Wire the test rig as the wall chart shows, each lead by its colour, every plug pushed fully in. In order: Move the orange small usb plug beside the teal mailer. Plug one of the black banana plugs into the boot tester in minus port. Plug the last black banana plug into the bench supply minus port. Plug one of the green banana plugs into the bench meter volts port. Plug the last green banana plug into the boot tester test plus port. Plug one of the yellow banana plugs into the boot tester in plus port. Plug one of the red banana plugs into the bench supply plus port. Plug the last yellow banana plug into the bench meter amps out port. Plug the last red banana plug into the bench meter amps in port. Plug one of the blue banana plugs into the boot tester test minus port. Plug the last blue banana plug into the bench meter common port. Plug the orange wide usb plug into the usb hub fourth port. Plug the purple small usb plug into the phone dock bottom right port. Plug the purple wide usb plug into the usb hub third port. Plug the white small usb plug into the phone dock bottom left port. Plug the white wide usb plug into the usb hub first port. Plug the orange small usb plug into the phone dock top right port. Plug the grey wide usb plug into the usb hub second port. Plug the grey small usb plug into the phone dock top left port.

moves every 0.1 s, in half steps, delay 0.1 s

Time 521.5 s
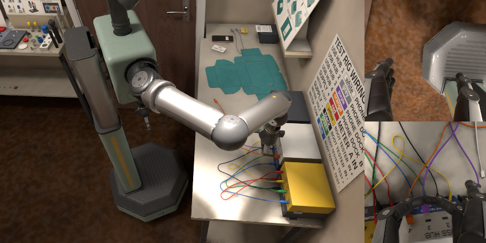C552 R580744407500600508510492599000t500490629i523585642m500505631r477585641e526647359 L425855533500600500536500407126t500576645i523426647m500426647r477426647e428724586

Ri500501499r500501499
Ri500502498r500503498
Ri500503498r500503498
hold
hold
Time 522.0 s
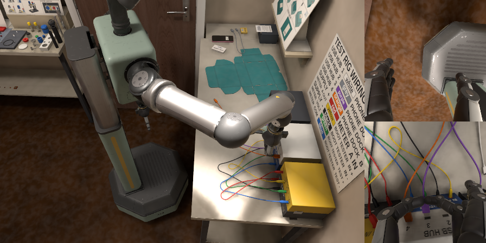C552 R582745407501600508510492599000t500489629i523587640m500505631r477587640e526647359 L425855533500600500536500407126t500576645i523426647m500426647r477426647e428724586

hold
R497498504
hold
hold
hold
R502496499497500504500
